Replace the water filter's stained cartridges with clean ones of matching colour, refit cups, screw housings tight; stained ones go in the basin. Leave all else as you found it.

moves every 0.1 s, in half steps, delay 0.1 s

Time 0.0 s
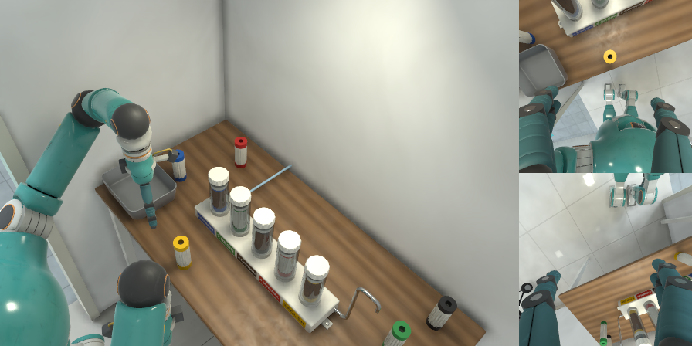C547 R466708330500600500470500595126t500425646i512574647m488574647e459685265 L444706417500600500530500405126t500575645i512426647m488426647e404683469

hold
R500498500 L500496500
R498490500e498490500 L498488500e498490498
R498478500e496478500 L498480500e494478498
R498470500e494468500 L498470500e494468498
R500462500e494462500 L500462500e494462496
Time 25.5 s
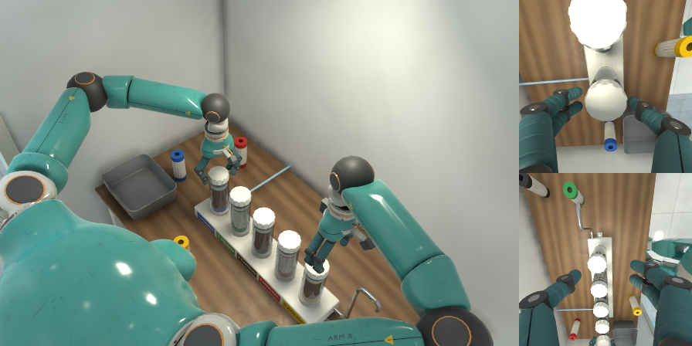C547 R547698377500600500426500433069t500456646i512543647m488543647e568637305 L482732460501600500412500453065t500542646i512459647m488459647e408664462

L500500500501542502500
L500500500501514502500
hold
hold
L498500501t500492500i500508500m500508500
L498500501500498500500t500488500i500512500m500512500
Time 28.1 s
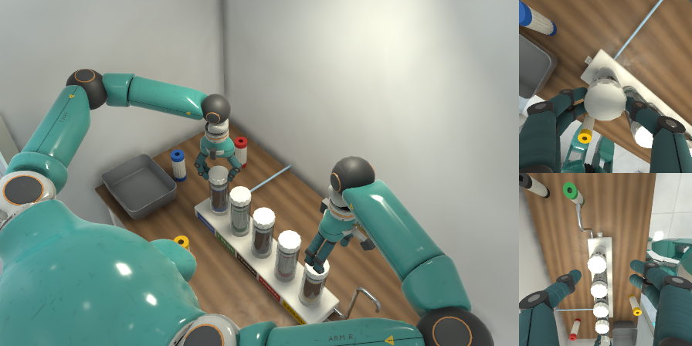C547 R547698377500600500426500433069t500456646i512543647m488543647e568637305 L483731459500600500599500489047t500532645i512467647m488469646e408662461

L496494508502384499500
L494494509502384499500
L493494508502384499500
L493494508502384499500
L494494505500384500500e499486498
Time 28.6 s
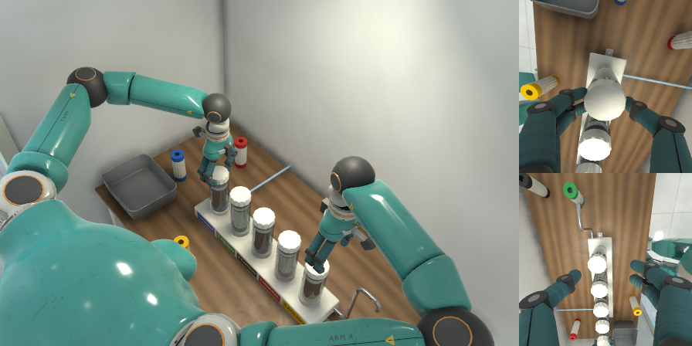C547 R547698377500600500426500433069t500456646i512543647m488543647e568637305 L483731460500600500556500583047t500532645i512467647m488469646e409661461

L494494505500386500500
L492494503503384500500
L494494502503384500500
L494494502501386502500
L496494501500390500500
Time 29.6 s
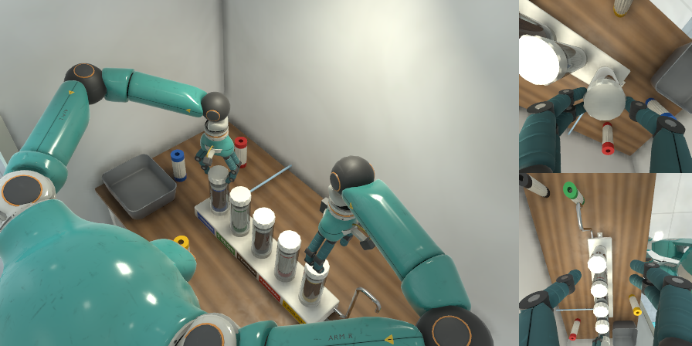C547 R547698377500600500426500433069t500456646i512543647m488543647e568637305 L482731460500600500405500531047t500532645i512467647m488469646e408658461

L500496500500502500500t500471490i500525493m500522494
L500498500500504500500t500490498i500509499m500508499
L500500500501508502500t500501500i500499500m500499500
L500500500501516502500t500502500i500498500m500498500
L500502500500538503500t500503500i500497500m500497500
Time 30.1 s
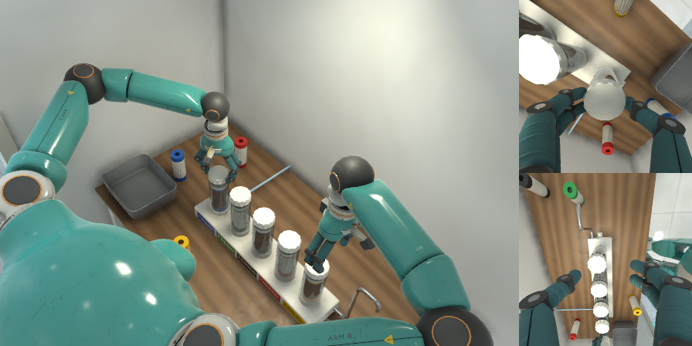C547 R547698377500600500426500433069t500456646i512543647m488543647e568637305 L482731460501600500406501533049t500533645i512466647m488468647e408658461

L500502500500564503500t500503500i500496500m500496500e502498499
L499502498500590500500t500508500i500493500m500492500
L500498500500606500500i500495500m500492500
L498500501500612503500t500505500i500497500m500495500
L500500500501614502500
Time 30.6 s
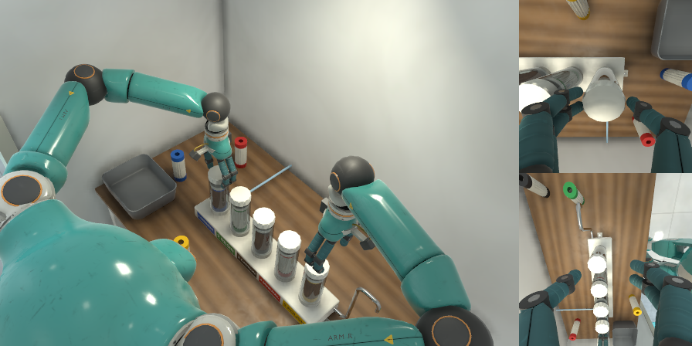C547 R547698377500600500426500433069t500456646i512543647m488543647e568637305 L482731460500600500446500584064t500541645i512459647m488460647e408659461

L500500500500616500500
L500498500498616501500e498500501
L500500500498614501500
L500500500500616500500
L498498501500616500500
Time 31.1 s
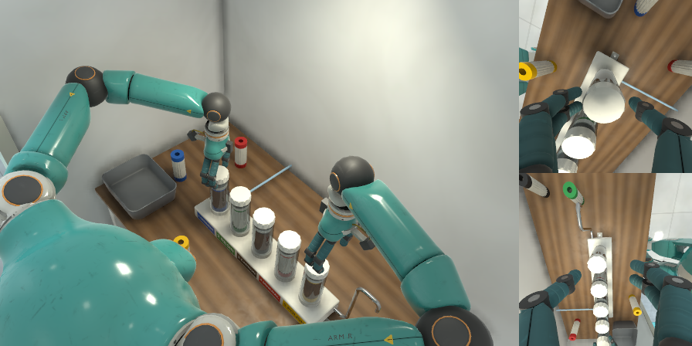C547 R547698377500600500426500433069t500456646i512543647m488543647e568637305 L482731460499600500550501587066t500542645i512459647m488459647e409660461

L497500500501614502500
L499500498500614500500
L502500499500616500500e499498498
L500500500500616500500
L500498500501616502500
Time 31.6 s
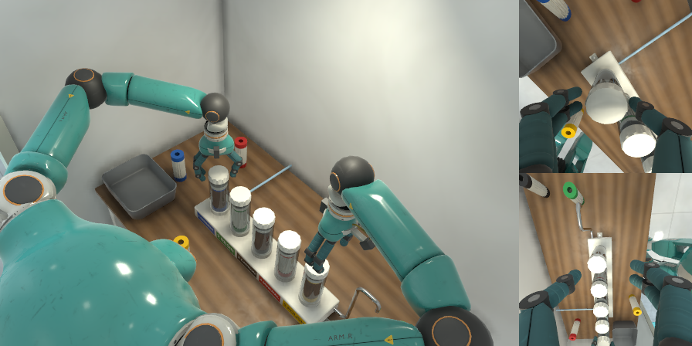C547 R547698377500600500426500433069t500456646i512543647m488543647e568637305 L482731460500600500600500496066t500542645i512459647m488459647e408662461

L498502501500616503500
L500500500498616501500
L500500500500614500500
L499498498500614500500
L499498498498614501500e500498500
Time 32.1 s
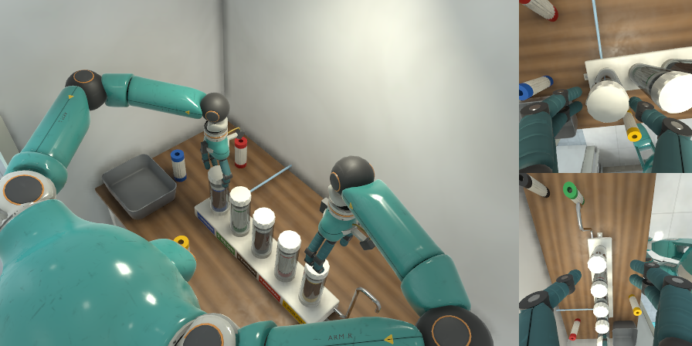C547 R547698377500600500426500433069t500456646i512543647m488543647e568637305 L482731460500600500542500409066t500542645i512459647m488459647e407663461

L500500500500616503500
L500500500500614500500
L500500500500614500500
L498500501500616500500
L500500500500612500500
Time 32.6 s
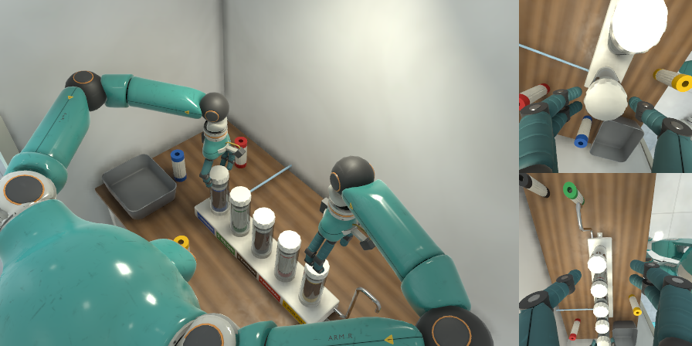C547 R547698377500600500426500433069t500456646i512543647m488543647e568637305 L482731460500600500440500420066t500542645i512459647m488459647e407664461

L500500500501596502500
L500500500501574502500e503494500
L500500500498542501500
hold
L500498500500502500500
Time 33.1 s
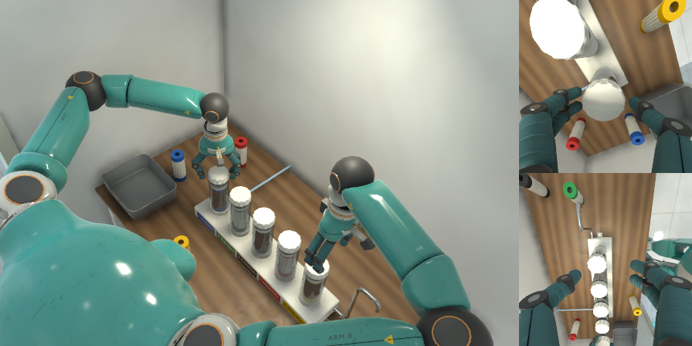C547 R547698377500600500426500433069t500456646i512543647m488543647e568637305 L482731460500600500401500485066t500542645i512459647m488459647e407664462

hold
Lt500496501i500504500m500504500
L502500499500498500500t500488501i500512500m500512500
L502500499502496499500t500488500m500512500
L502498499t500496499i500504499m500503499
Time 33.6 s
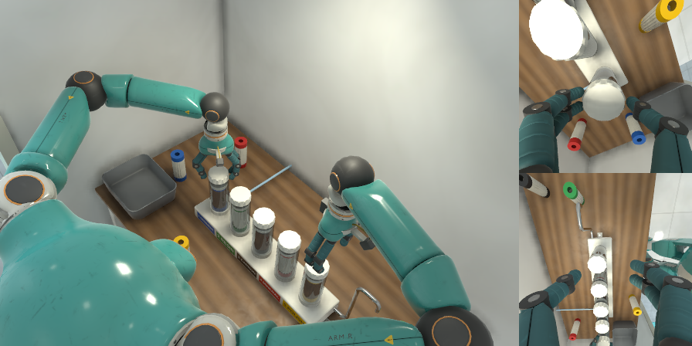C547 R547698377500600500426500433069t500456646i512543647m488543647e568637305 L482731460500600500401500485054t500536646i512464647m488464647e407664462

L500498500501494502500t500483495i500514497m500512497
L500498500500488500500t500466487i500527492m500525493
L500498500500478500500t500457479i500535487m500534488
L500496500500458500500
L501496502500436500500t500457479i500537487m500535488
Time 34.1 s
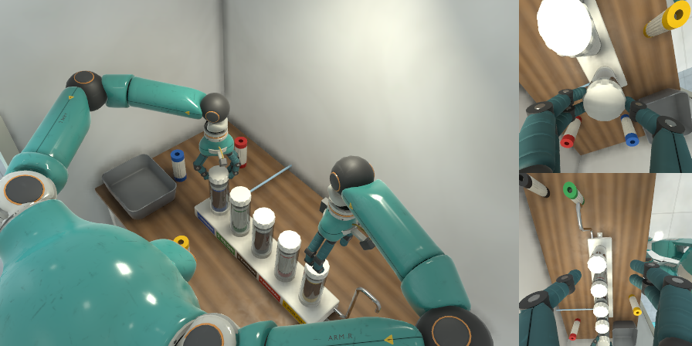C547 R547698377500600500426500433069t500456646i512543647m488543647e568637305 L482731460500600500404500472047t500531645i512467646m488468646e407664462

L501496502502412499500t500459480i500536487
L501496502502396499500t500459481m500534489
L502496503500388497500t500460481i500535488m500533489
L501496504500384497500e502490499
L501496504502384499500t500460482i500534488m500532489
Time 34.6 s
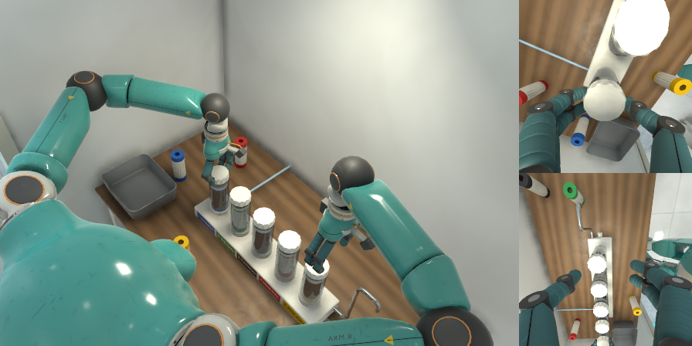C547 R547698377500600500426500433069t500456646i512543647m488543647e568637305 L482731459500600500463500407047t500532645i512467646m488468646e408664462

L501496504500384500500t500461482
L502496506502384499500i500533489
L500494507502384499500t500461483m500531490
L499494506502386499500
L499494506502384499500e499488498
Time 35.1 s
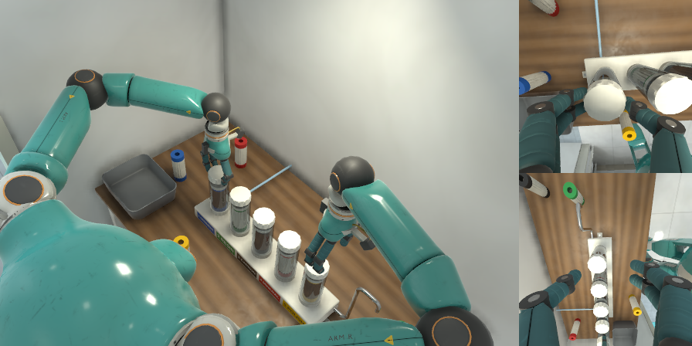C547 R547698377500600500426500433069t500456646i512543647m488543647e568637305 L482731459500600499565499424047t500532645i512468647m488469646e408663461

L498494507502384499500
L498494507502384499500
L498494507502384499500
L498494507503386500500
L496494505500386500500
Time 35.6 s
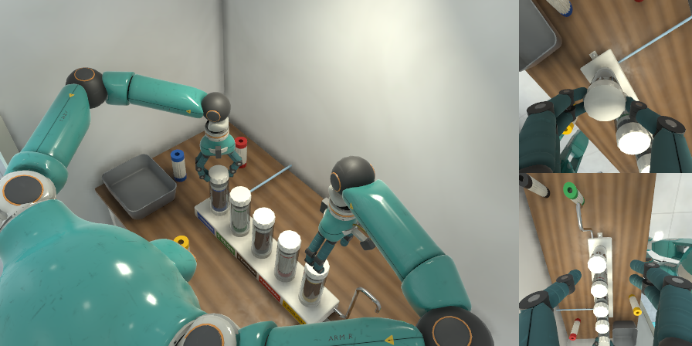C547 R547698377500600500426500433069t500456646i512543647m488543647e568637305 L483731459500600499598500522047t500532645i512468647m488468646e408661461

L496494505502384499500e499486498
L496494505502384499500
L496494505500386500500
L495494504500384500500
L497492502503384500500
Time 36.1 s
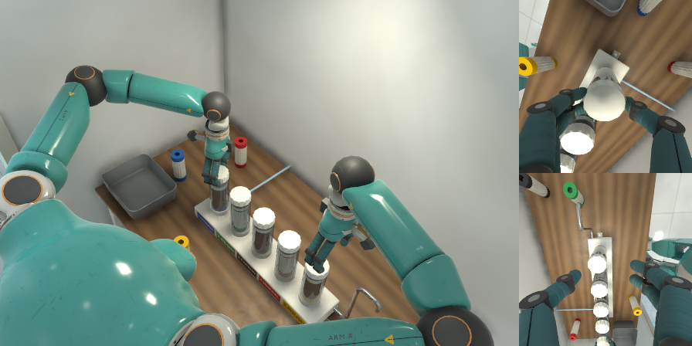C547 R547698377500600500426500433069t500456646i512543647m488543647e568637305 L483731460500600499526501596047t500532645i512467647m488468646e408660461

L497492502503384500500
L498492501502384499500e499484498
L498492501502386499500e500482497
L498492501502388499500
L500492500502404499500
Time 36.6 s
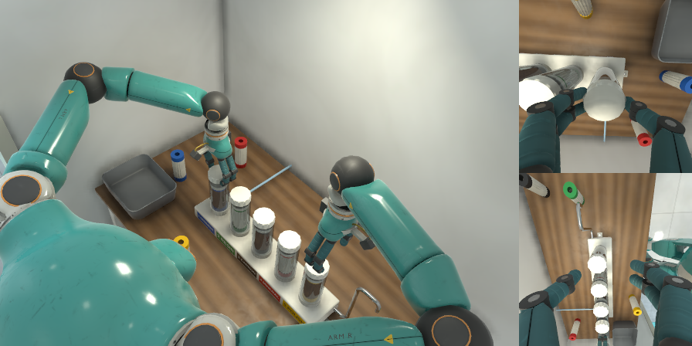C547 R547698377500600500426500433069t500456646i512543647m488543647e568637305 L482730460500600500427500569047t500532645i512467647m488468646e408657461

L500492500500426500500t500462484i500532489
L501492502500458500500
hold
hold
L501494502t500470490i500525493m500524494
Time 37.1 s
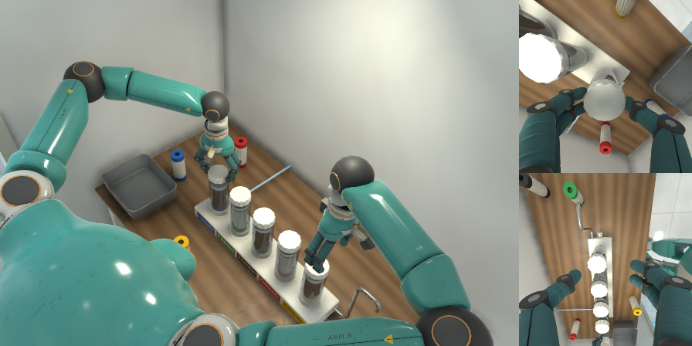C547 R547698377500600500426500433069t500456646i512543647m488543647e568637305 L482730460500600500404500529047t500532645i512467647m488468646e408657460

L500496500501504502500t500489498i500509499m500508499
L500498500501510502500t500501500i500499500m500499500
L499500498500516500500t500502500i500498500m500498500
L499502498500538500500t500503500i500497500m500497500
L499502498498564501500t500503500i500496500m500496500
L499502498500588503500t500508500i500493500m500492500
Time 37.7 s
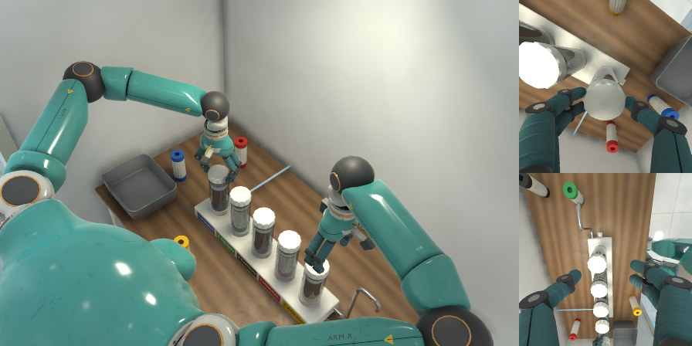C547 R547698377500600500426500433069t500456646i512543647m488543647e568637305 L482730460501600501410500544053t500535645i512464647m488466647e408657460

L500502500501602502500t500506500i500495500
L500500500500606500500m500496500
L498500501498606501500e498500501
L498500501501608502500
L500500500501608502500
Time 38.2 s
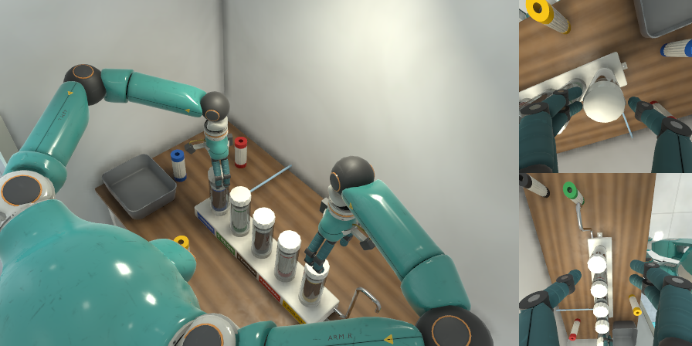C547 R547698377500600500426500433069t500456646i512543647m488543647e568637305 L482731460500600500481500598065t500541645i512459647m488459647e408659461

L500498500500608500500
L502498499500604500500
L500500500500590500500
L499500498498570501500
L500500500501538502500
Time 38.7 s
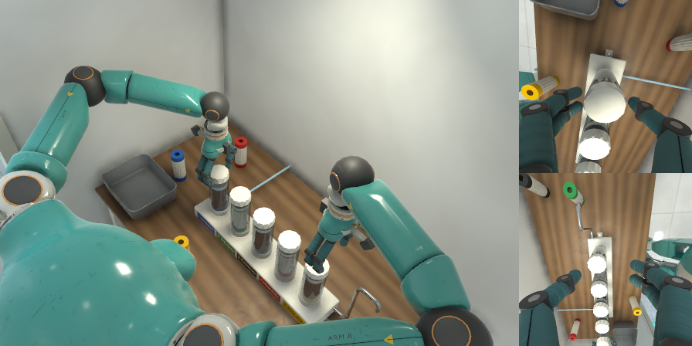C547 R547698377500600500426500433069t500456646i512543647m488543647e568637305 L482730460501600500570500572065t500542645i512459647m488459647e408660461

L500498500500512500500
L500498500500502500500
hold
Lt500496500i500504500m500504500
L502500499500498500500t500488500i500512500m500512500
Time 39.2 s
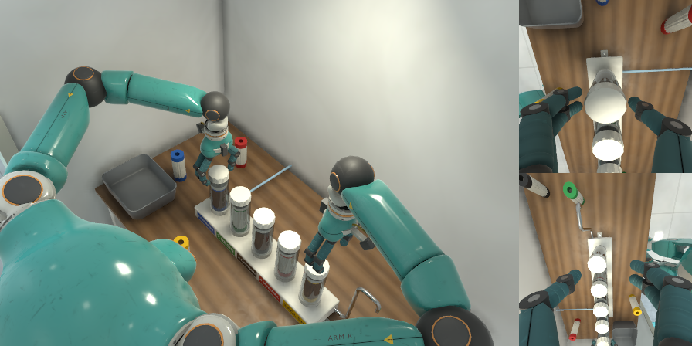C547 R547698377500600500426500433069t500456646i512543647m488543647e568637305 L482730460500600500581500558065t500542645i512459647m488459647e408661461

L504498499t500488500m500512500
L503496500500496500500t500496499i500504499m500504499
L503496500500494500500t500482495i500512497m500513497
L503496500502488499500t500466487i500525492m500526492
L503496500502478499500t500457479i500534488m500535488
